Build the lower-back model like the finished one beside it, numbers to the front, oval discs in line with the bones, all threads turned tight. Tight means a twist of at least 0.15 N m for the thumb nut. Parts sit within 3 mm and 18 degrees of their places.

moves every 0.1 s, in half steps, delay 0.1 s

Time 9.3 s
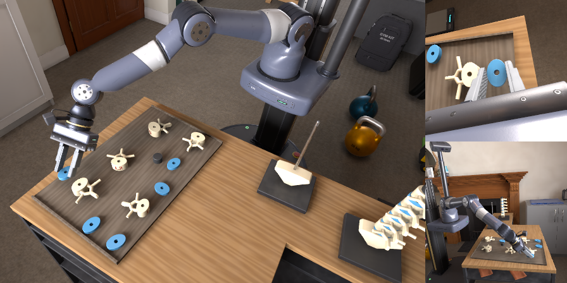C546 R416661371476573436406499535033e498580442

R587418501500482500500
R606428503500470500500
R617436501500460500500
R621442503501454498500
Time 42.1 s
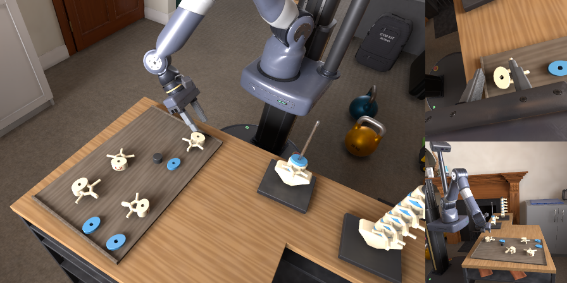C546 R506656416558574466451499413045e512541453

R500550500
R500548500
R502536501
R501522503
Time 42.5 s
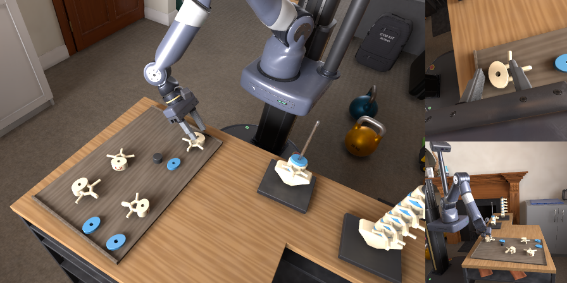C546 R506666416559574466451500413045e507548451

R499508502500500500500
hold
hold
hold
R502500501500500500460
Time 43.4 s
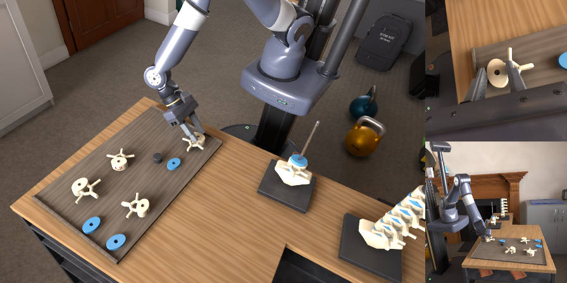C546 R506667416559574466451500413034e507549451

R505454498
R517424492
R536402483
R552398475498498499500
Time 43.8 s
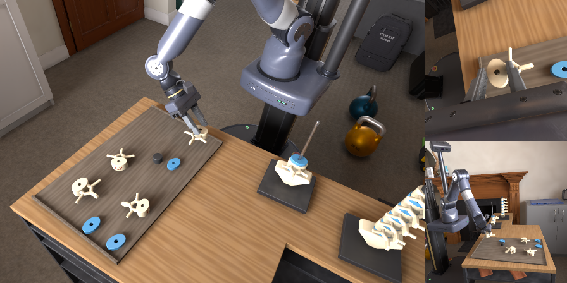C546 R510653414558574466451500413034e515538453

R566398468498496499500
R573402464
R577408464
R578412462498496499500
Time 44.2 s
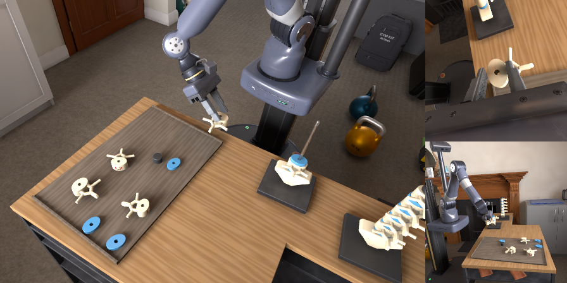C546 R525632406559574467452499412034e534523454

R582412457
R585418456501498498500
R589422456501498498500
R590432454498496499500
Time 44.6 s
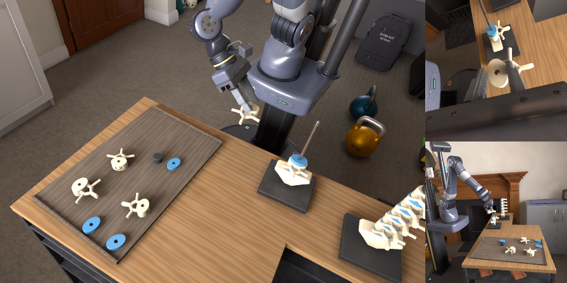C546 R544614396560574469454499411034e553514459

R593438453
R599442449499498497500
R601450448
R595464452500498500500
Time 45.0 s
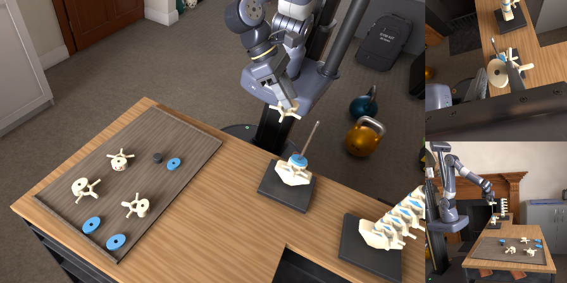C546 R565602385561574470456499410034e565510462

R579480458
R555496470498500499500
R526510485
R503512497
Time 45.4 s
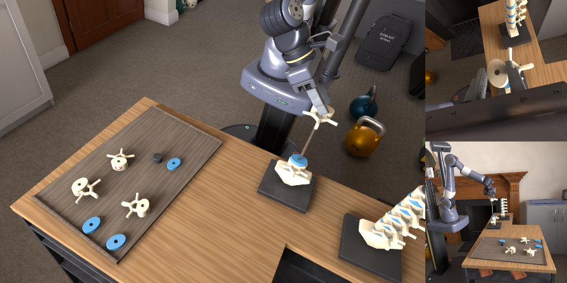C546 R578600379560574470456499410034e568510461

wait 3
R499500502
hold
R499500502
hold
hold
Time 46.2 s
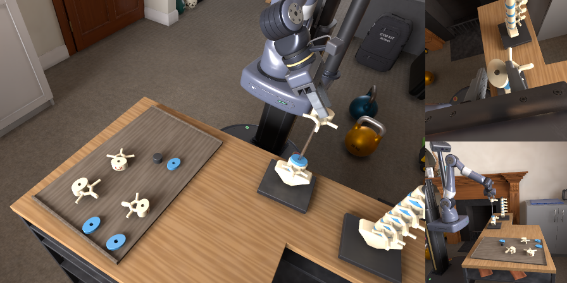C546 R578601379561574470456499410034e568510461

R497506503
R497512503
R499514502
R500516500
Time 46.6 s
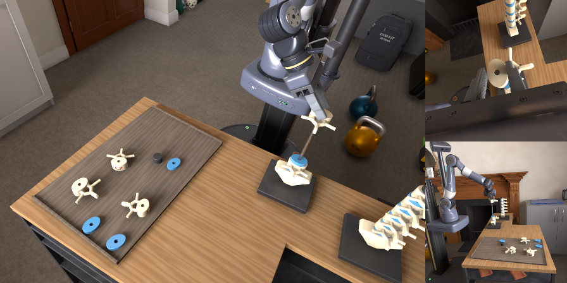C546 R577604379561574470456499410034e567510460

R499524502
R499536502
R499556502
R499572502
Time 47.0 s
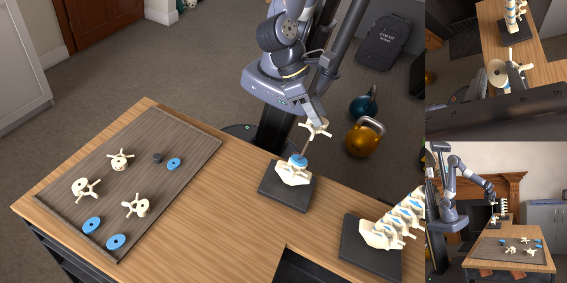C546 R577612379561573470456499410034e565512454

R499586502
R499592502
R499580502
R501566503
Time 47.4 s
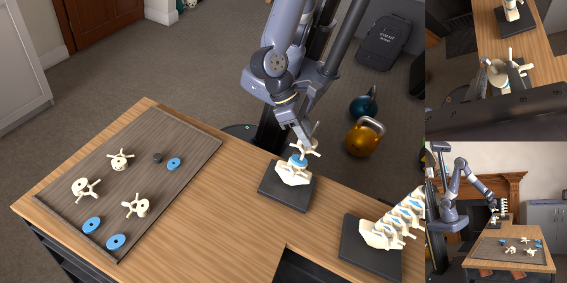C546 R577631379561573470457499410034e560519441

R499544502
R499528502
R499516502
R499510502
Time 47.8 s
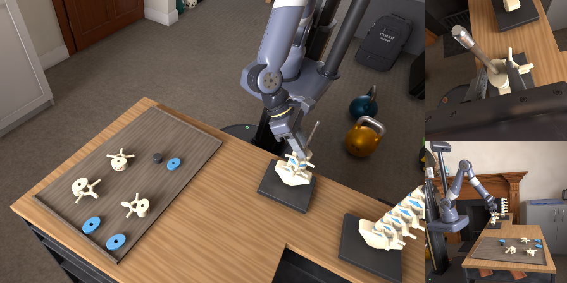C546 R577638379561573470457499410034e558523436

R499506502
hold
R499500502
hold
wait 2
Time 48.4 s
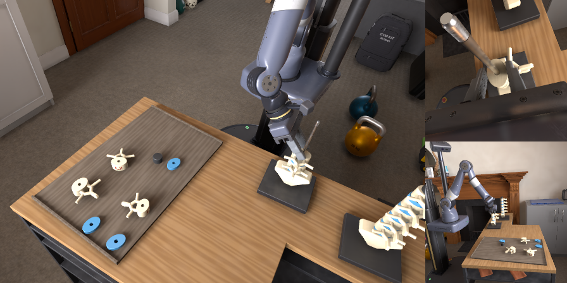C546 R577639379561573470457499410034e557523435

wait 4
R499498502500500500510
hold
hold
hold
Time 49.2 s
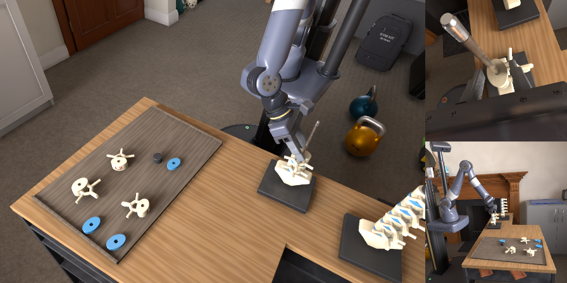C546 R577639379561573470457499410044e557523435

R491490505
R474474510
R445468506500504500504
R414478493500512500500
R390490476500526500500
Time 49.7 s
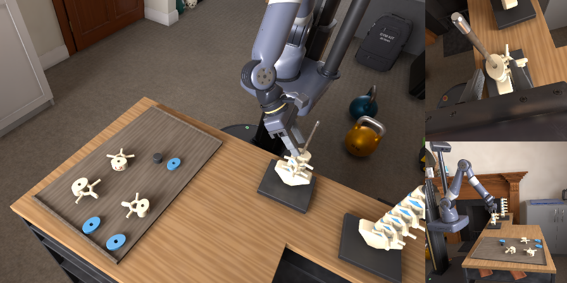C546 R569635379560573468454499411048e553521440

R380502465500540500500
R376508459500548500500
R373512455500554500500
R376516454500556500500
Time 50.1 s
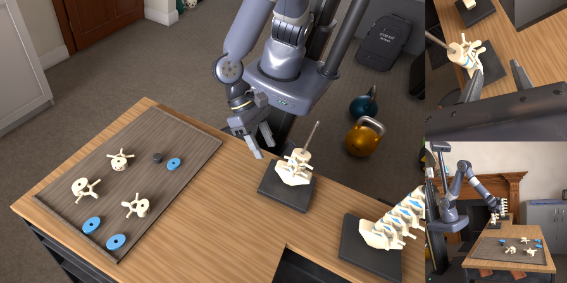C546 R543635372548573452430499429048e543525440

R373518455499556502500
R375520456499556502500
R374520453500558500500
R374522453500558500500
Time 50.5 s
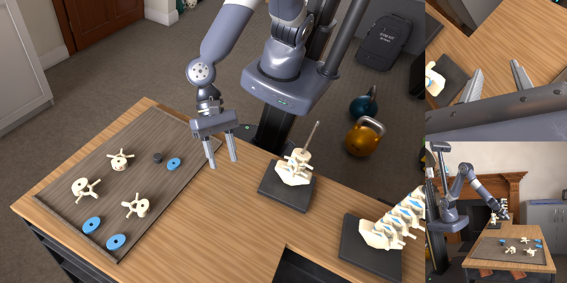C546 R515639362524573436407500464048e535532437

R375522456499556502500
R375522456499556502500
R373522457501558503500
R385522463501554503500
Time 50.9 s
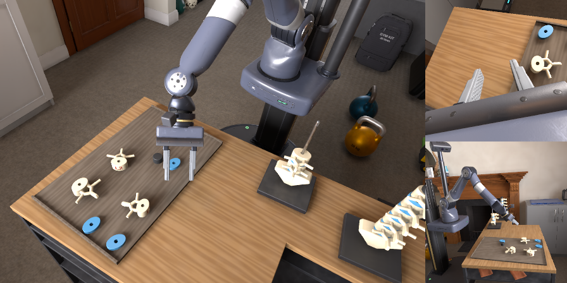C546 R487644352496573432400500505048e528541432

R403518468499546502500
R418516473499538502500
R432512477499532502500
R443510480499528502500
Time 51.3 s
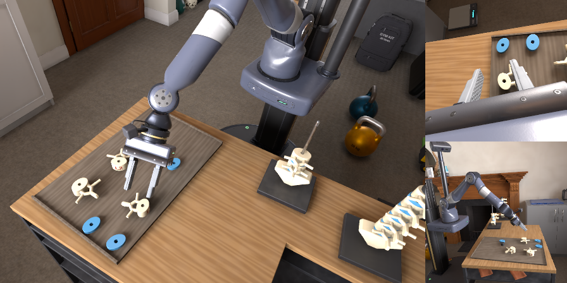C546 R466649345475573437407499536048e524550427

R447510481499524502500
R444514482500522500500
R440516482500520500500
R431522478500518500500
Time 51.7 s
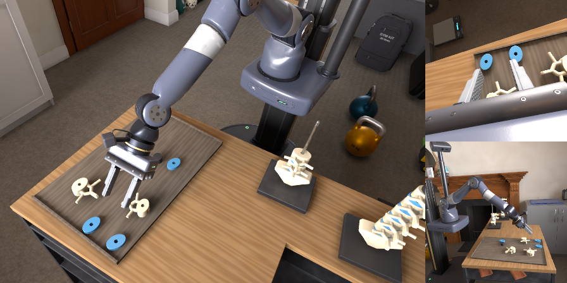C546 R453651341464574443415499552048e521559423

R424528473500514500500
R437530479
R469524491497502501500
R492514499
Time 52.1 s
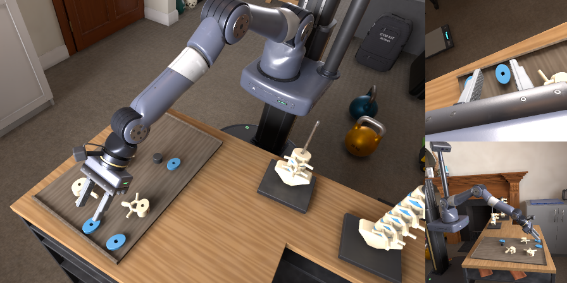C546 R439658336459574446419499559048e515574420

hold
hold
hold
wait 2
R502498501
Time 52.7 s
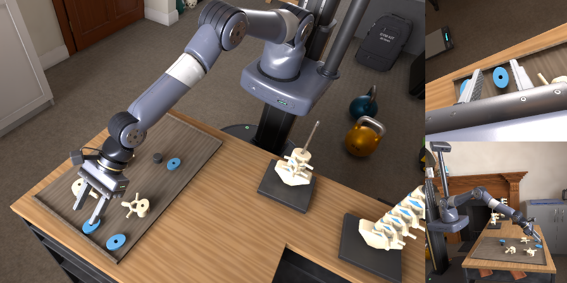C546 R439659336459573445419499559048e515575420

hold
R502498501
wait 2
R502518501
R502540501
R502550501
R499544502
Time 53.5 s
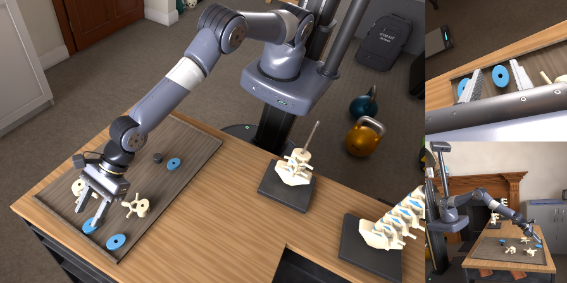C546 R439665336459573446419499559048e515580419

R501534503
R501520503
R500506500
hold
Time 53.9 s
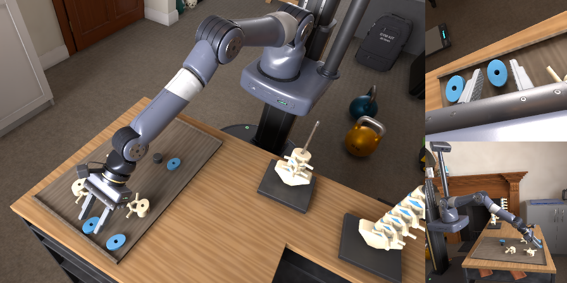C546 R439671336459573445419499559048e514584419

hold
hold
R501498503500500500460
R501498503500500500460
R502498501500500500460
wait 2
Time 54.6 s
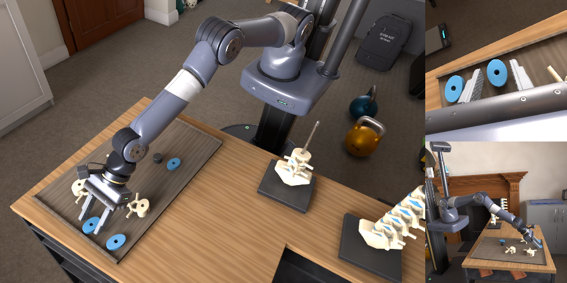C546 R439672336459573445419499559046e514584419

R499498502500500500460
R499498502500500500463
hold
R504482502
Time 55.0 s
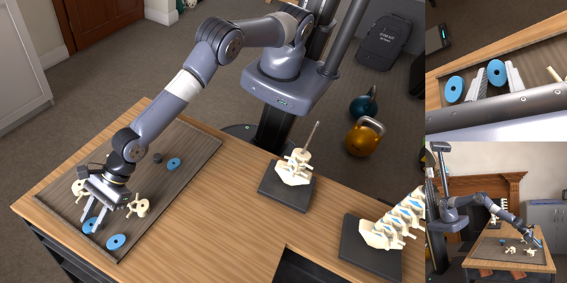C546 R439672336459573446419499559033e514584419

R505456502
R524434504500496500500
R558424508500492500500
R579428509500484500500
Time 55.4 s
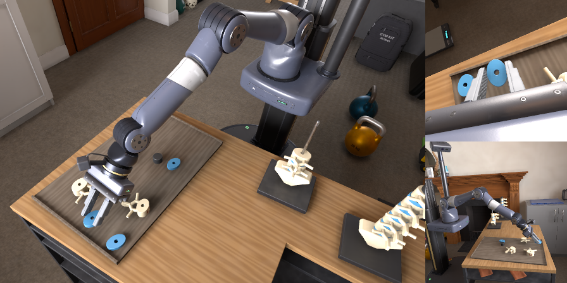C546 R445659337460573444418499557033e517570420

R582442508500478500500
R579454509500472500500
R579460509501470498500
R586460509501466498500
